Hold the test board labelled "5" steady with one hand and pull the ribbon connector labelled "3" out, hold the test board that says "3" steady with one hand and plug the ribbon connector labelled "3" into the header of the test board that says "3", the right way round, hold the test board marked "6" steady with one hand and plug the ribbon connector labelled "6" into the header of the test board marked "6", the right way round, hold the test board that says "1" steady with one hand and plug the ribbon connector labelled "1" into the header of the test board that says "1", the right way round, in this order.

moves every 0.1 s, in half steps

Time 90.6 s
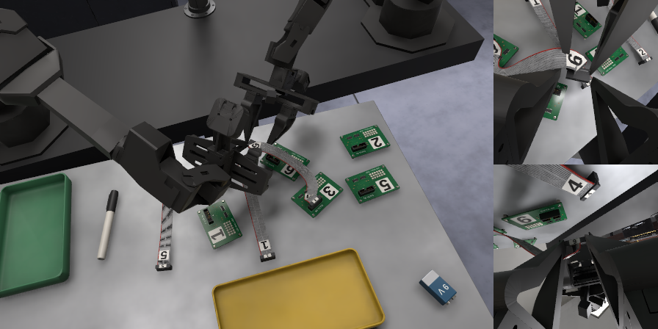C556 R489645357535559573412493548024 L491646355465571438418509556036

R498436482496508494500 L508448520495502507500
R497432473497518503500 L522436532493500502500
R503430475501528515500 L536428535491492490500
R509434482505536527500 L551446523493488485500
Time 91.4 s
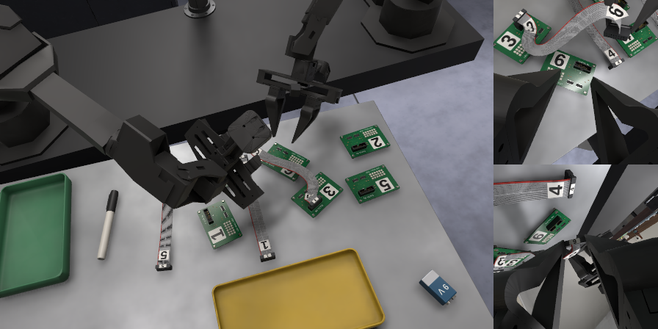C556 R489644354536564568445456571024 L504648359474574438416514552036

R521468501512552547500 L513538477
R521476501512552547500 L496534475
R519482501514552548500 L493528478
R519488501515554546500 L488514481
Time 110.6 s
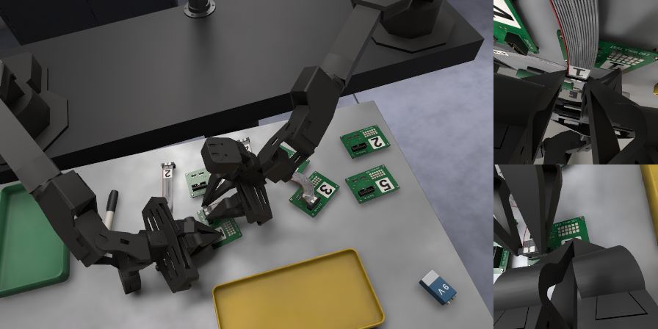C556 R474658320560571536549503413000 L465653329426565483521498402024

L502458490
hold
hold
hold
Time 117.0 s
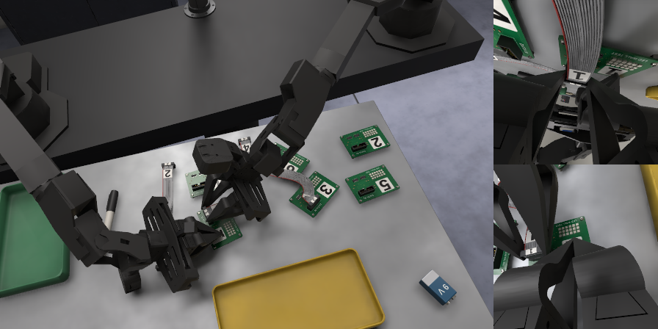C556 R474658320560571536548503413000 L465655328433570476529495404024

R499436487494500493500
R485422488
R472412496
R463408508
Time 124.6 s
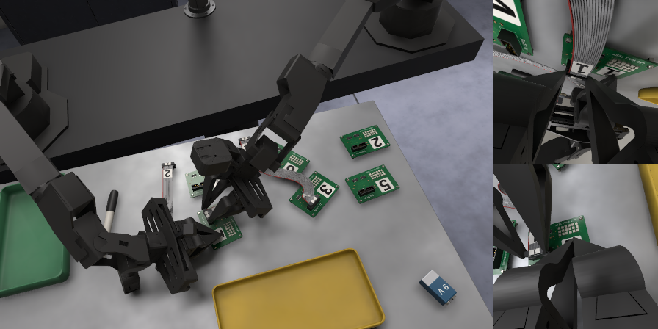C556 R473658320561571536548504412000 L466655328437572472537496407024

L509568516504502489500
L507572515512502491500
L504542508508502495500
L500504500502500501500
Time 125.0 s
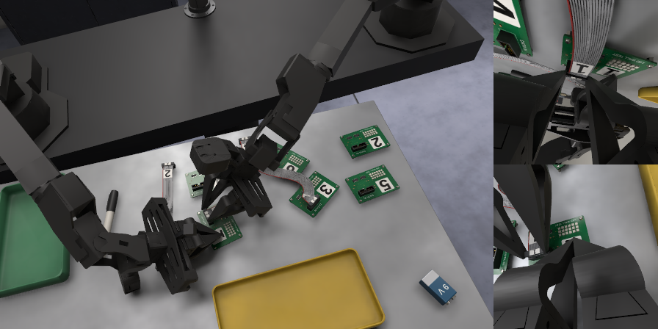C556 R473658320561571536548504412000 L466655328437572471537495407024

L496462492494500504500
L493432489491500507500
L496454492494500504500
L501486496497500501500
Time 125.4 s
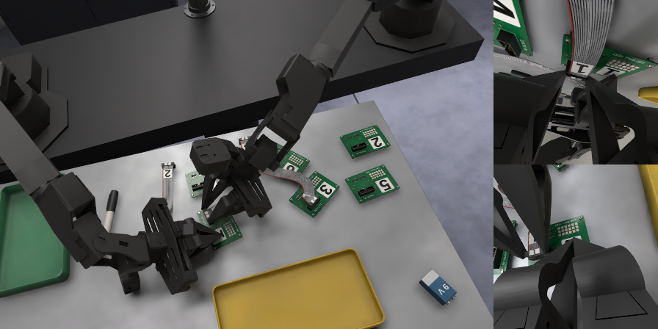C556 R474658320561571536548504412000 L466655328437572472537495407024

L503492497499500502500
L503494497
hold
hold
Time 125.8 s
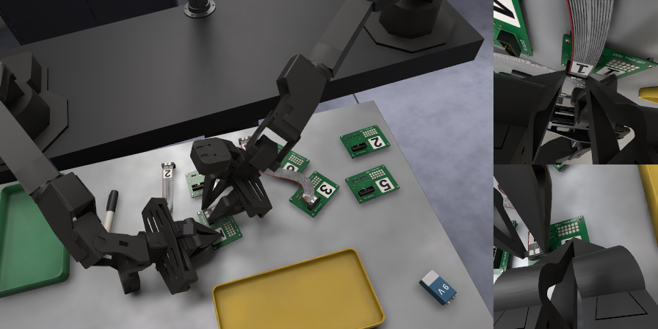C556 R474658320561571536548504412000 L466655328437572472536495407024

L501494496500498500512
hold
hold
hold
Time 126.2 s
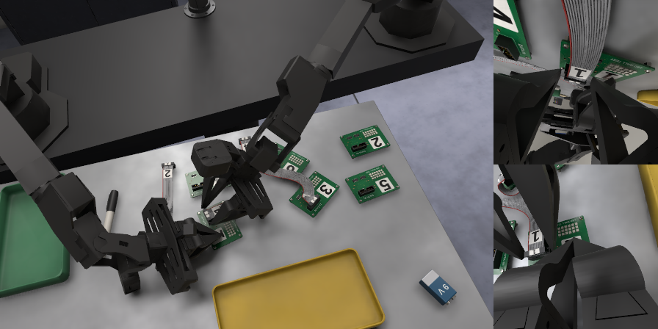C556 R474658320561571536548504412000 L466656328437573472537496407036

L498450495494500504500
L492382493488500509500
L502340494486500510500
L523318500485498512500
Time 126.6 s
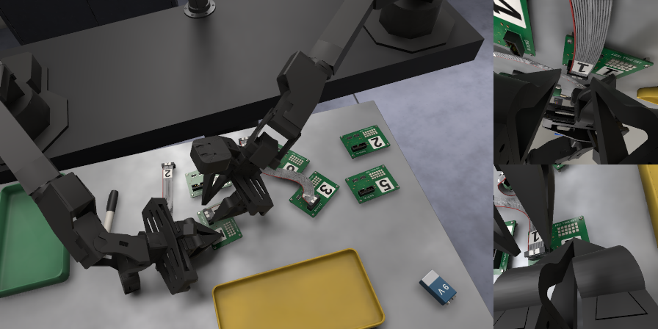C556 R474658320561571536548504412000 L467652328438573472537496407036

R496498500497498501500 L552326510485496512500
R499460497494498498500 L585372525490494509500
R494432493493498495500 L608410536493492508530
R487410489 L625426544493490508500
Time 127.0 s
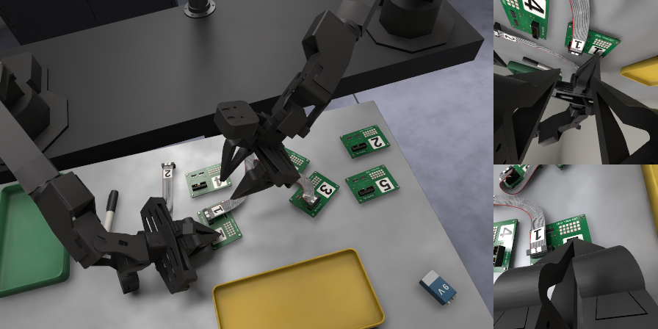C556 R473657320559571537548505413000 L479641333437572470538495408054

R473386488493500491500 L640430549493488508500
R452368491 L651434553493488508500
R432366500 L655438555493488508500
R420368509 L650442555495490507500
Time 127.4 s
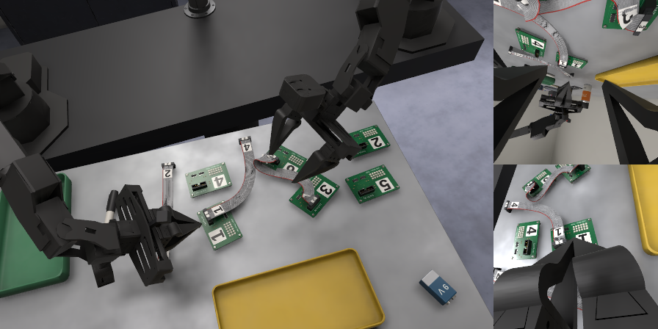C556 R465645320560571537548504413000 L502639341438572468542496410066

R420376513494500493540 L636444552495490507500
R429388514494500493540 L619448546495492507500
R444406513493500495540 L591454536
R465428508493500495535 L558458521
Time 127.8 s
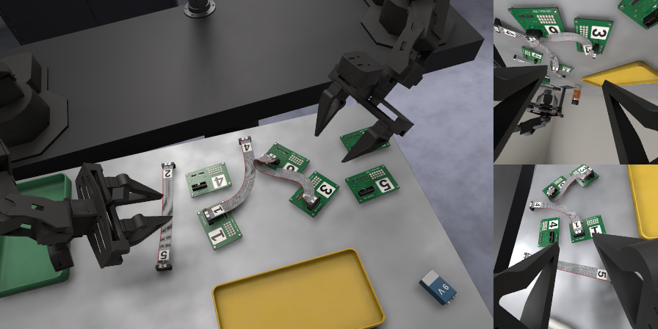C556 R455634322560571537548504413055 L520637348438571466546497411066

L528462510494496504500
hold
hold
R496464500
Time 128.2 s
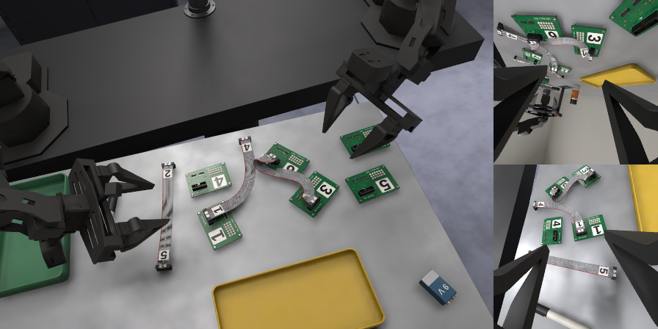C556 R454633322560571537549504413066 L522636349439571466546498411066

hold
hold
hold
hold
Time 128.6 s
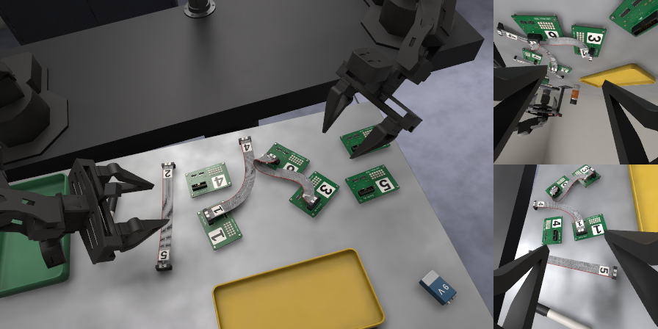C556 R454633322560571537548504413066 L522636349439571466547498412066

hold
hold
hold
hold
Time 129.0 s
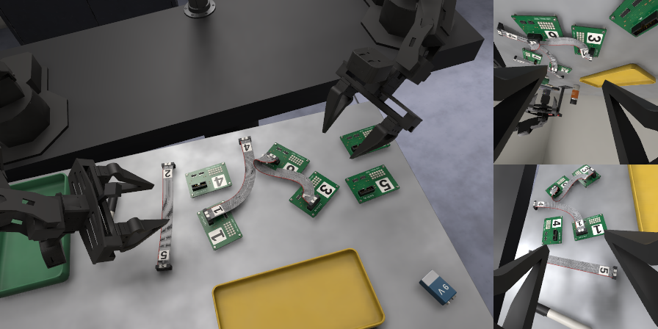C556 R454633322560571537548504413066 L522636349439571466547498412066

hold
hold
hold
hold
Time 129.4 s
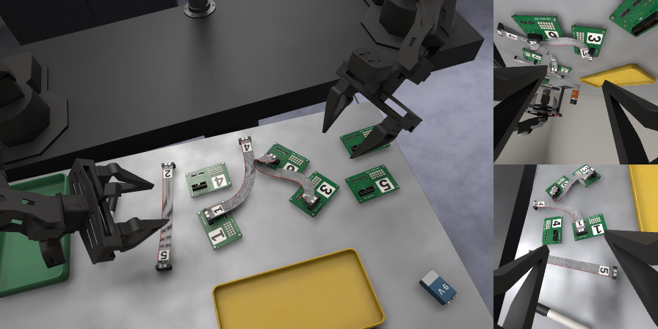C556 R454633322560571537548504413066 L522636349439571466547498412066

hold
hold
hold
hold
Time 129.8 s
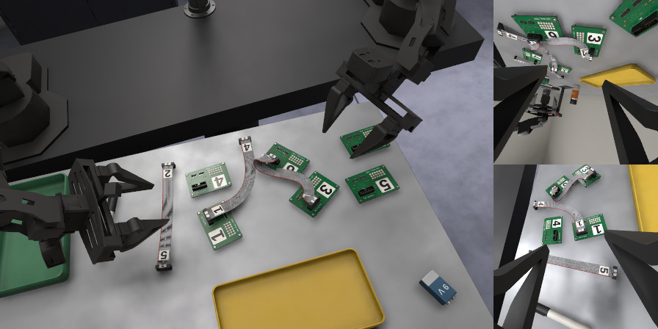C556 R454633322560571537548504413066 L522636349439571466547498412066

done
